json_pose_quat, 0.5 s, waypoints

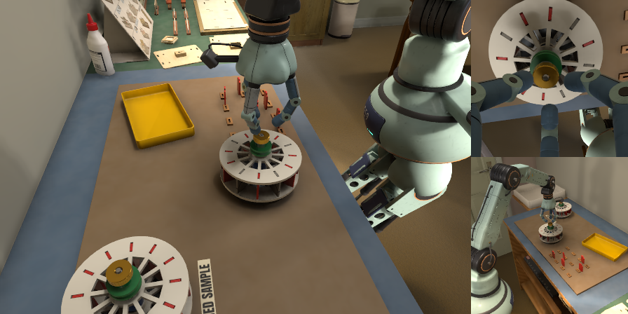R 413 332 166, 0 -1 -100, -48 -88 1, 34, tips 0 -26 146, 21 12 146, -21 12 146. Base. Camera 444 801 487, 3 -75 -66, -100 -4 0
{"arm": {"position": [0.413, 0.332, 0.166], "rotation": [0.006, 0.969, -0.248, 0.000], "gripper": 0.034, "thumb": [0.000, -0.026, 0.146], "index": [0.021, 0.012, 0.146], "middle": [-0.021, 0.012, 0.146]}, "base": [0.000, 0.000, 0.000]}

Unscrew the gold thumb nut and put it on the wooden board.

{"arm": {"position": [0.413, 0.334, 0.159], "rotation": [0.003, 0.958, -0.287, 0.002], "gripper": 0.038, "thumb": [0.000, -0.027, 0.147], "index": [0.023, 0.014, 0.146], "middle": [-0.023, 0.014, 0.146]}}
